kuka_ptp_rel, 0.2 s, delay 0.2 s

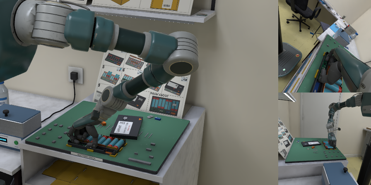R joints 70 58 -123 116 87 -20 -46, 304 -107 14, -1 1 -100, -2 100 1, 17, tips 17 24 105, 17 68 106, 6 44 74, -10 40 66, -21 39 59. Torso joints 836. Base. Camera -780 -726 677, 88 34 -34, 37 -93 4

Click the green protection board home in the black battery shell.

PTP_REL {A1 0.06, A2 -0.04, A3 -0.06, A4 0.02, A5 -0.09, A6 0.02, A7 0.14}
GRIP(10.3)
SET_index({index_x -0.5, index_y 1.7, index_z 0.9})
SET_middle({middle_x 0.0, middle_y 0.0, middle_z -2.7})
SET_ring({ring_x 0.0, ring_y 0.0, ring_z -1.3})
